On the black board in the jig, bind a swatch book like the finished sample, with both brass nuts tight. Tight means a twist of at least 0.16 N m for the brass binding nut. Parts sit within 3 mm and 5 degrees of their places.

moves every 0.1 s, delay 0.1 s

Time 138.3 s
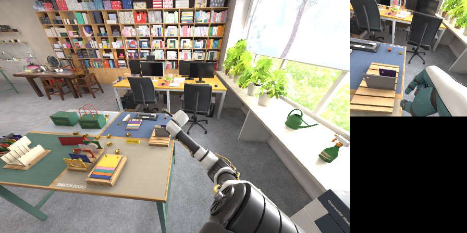C532 R494627412461591516538500593005t515533625i515561625m506544574r491540566l479539559e548613320 E454532

B491456528
B492457527
B492458526
B492460525
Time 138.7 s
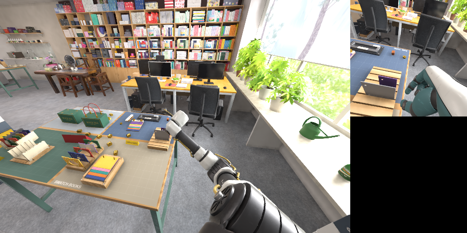C532 R494627412461591516538500593005t515533625i515561625m506544574r491540566l479539559e546613318 E454532

B492462524
B492464523
B493466522
B494469520
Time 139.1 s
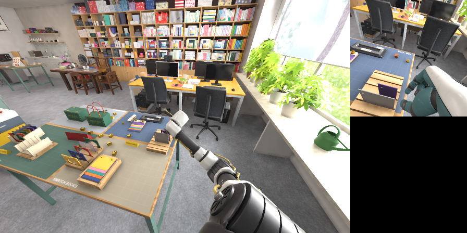C532 R494627412461591516538500593005t515533625i515561625m506544574r491540566l479539559e547613318 E454532

B494471518
B494473516
B495476515
B496480513
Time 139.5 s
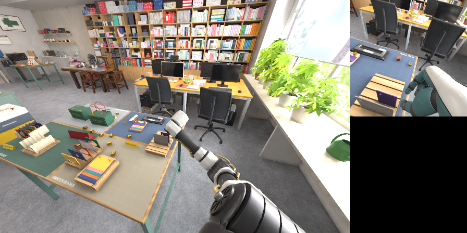C532 R494627412461591516538500593005t515533625i515561625m506544574r491540566l479539559e547613319 E454532

B496483511
B497487508
B498490506
B498493505
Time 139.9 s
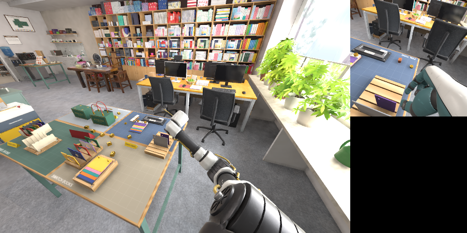C532 R494627412461591516538500593005t515533625i515561625m506544574r491540566l479539559e547613319 E454532

B499496503
hold
hold
hold
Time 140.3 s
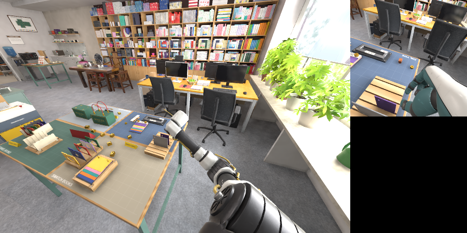C532 R494627412461591516538500593005t515533625i515561625m506544574r491540566l479539559e548613320 E454532

R494505501
R489511503500499500500
R485514503500498500500
R486511503
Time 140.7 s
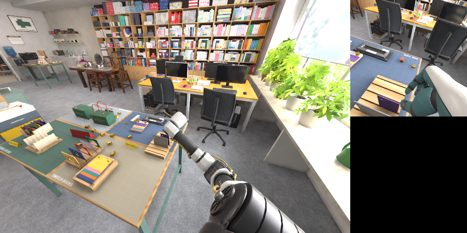C532 R491630413460591515537500593005t515533625i515561625m506544574r491540566l479539559e544615319 E454532

R491507501
hold
hold
hold
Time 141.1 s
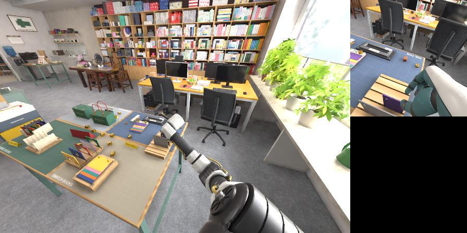C532 R488633414460591515536500593005t515533625i515561625m506544574r491540566l479539559e539617318 E454532

hold
hold
R501497499
hold
hold
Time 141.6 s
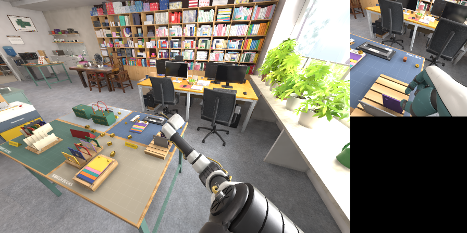C532 R488633414460591515536500593005t515533625i515561625m506544574r491540566l479539559e539617318 E454532

hold
R499511498
R499524498501499500500
R499528498
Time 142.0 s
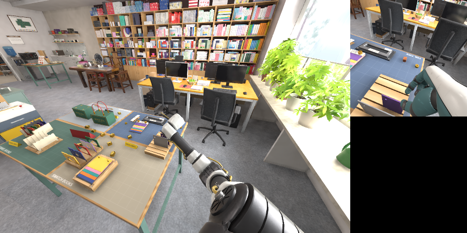C532 R488636414460591515536500593005t515533625i515561625m506544574r491540566l479539559e539619317 E454532

R500522499
R500517499
R500512499
R500506499
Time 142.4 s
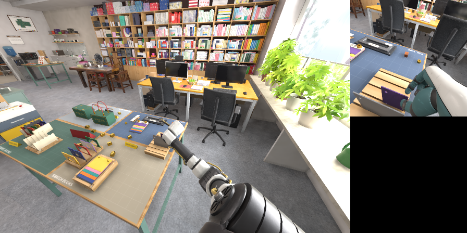C532 R488645414460590515535500594005t515533625i515561625m506544574r491540566l479539559e539621314 E454532

hold
hold
hold
Rt500507499i500496500
hold
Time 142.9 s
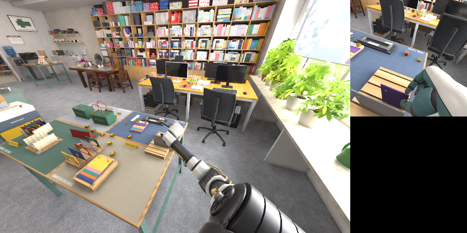C532 R489646414460590515535500594004t515533625i515561625m506544574r491540566l479539559e539621314 E454532

Rt500506500i500495500
Rt500504500i501495500
Rt500504500i501495500
Rt500501500
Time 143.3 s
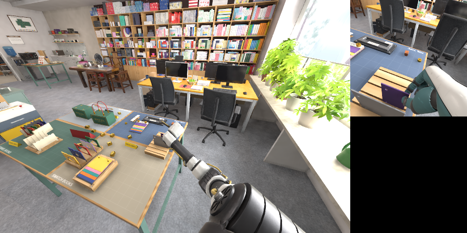C532 R489646414460590515535500594000t515540625i516555626m506544574r491540566l479539559e539621314 E454532

Rt501505498i501495498m500500499l500500499
Rt501506498m500500497r500500497l500500498
Rt500508498i500495498l500500497
Rm500500497r500500497
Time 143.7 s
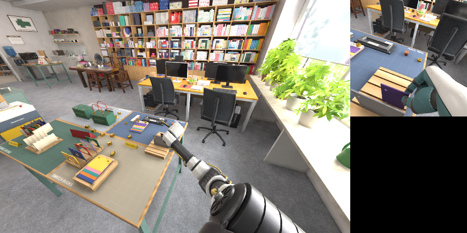C532 R489646414460590515535500594000t515541624i517554626m506544572r491540564l479539558e539621314 E454532

Ri501494498m500500497r499500497l500501498
Rt501506498m500500497r499501498
hold
hold
R499493499
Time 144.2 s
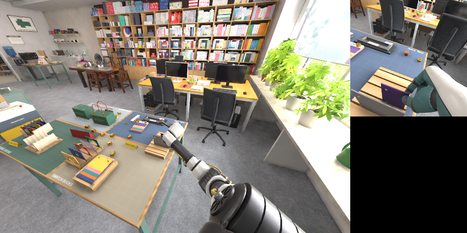C532 R489646414460590515535500594000t515542625i516555626m507544569r490541561l478540555e539621314 E454532

R499483498
R499472498
R500465498500500499500
R500458499m500500499r500501499l500501499
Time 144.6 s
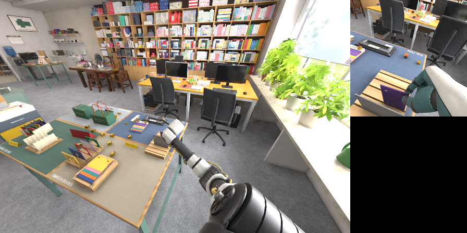C532 R488639414460590515535500594000t515542625i516555626m507544568r490541561l478540555e539620315 E454532

R499450499
R497445500499501502500
R492443500498503507500
R485449503495507514500
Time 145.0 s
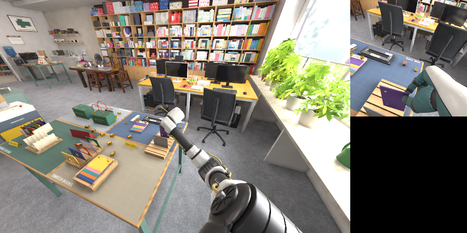C532 R488620414459590515536501593000t515542625i516555626m507544568r490542560l478541554e539614322 E454532

R475458505492511521500
R468467504490513526500
R464472501488514528500
R463476495486514528500
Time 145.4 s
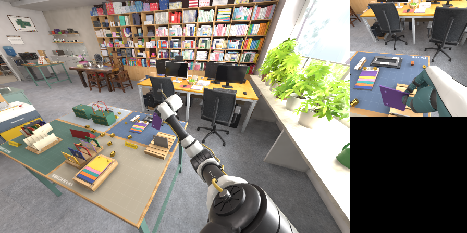C532 R476604416436576514546524585000t515542624i516555626m507544568r490542560l478541554e531608328 E454532

R462480489485514527500
R460489481483513526500
R458499473481513524500
R460512468479511521500
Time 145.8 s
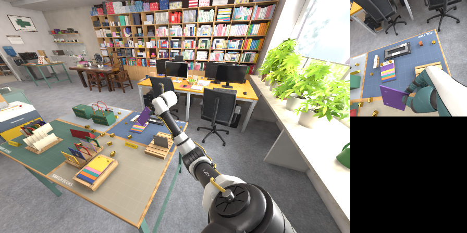C532 R460597411415550514546559567000t515542624i516555626m507544568r490542560l478541554e521606330 E454532

R463523466478510518500
R467531466478508515500
R468536466478506514500
R469538469478505513500
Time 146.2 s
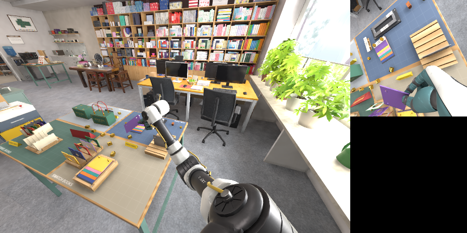C532 R444607398407533514536585539000t515542625i516555626m507544568r490542560l478541554e516613323 E454532

R469538471478505512500
R468539472476506512500
R467538473475506513500
R469534476476505512500
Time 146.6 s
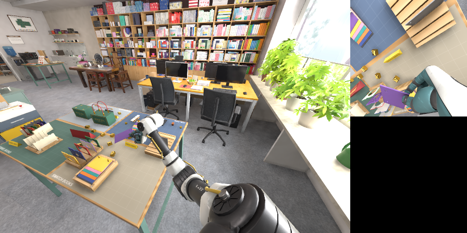C532 R429625386403518514518598501000t515542625i516555626m507544568r490542560l478541554e511620314 E454532

R473526480479504510500
R481517486484503507500
R491507493
hold
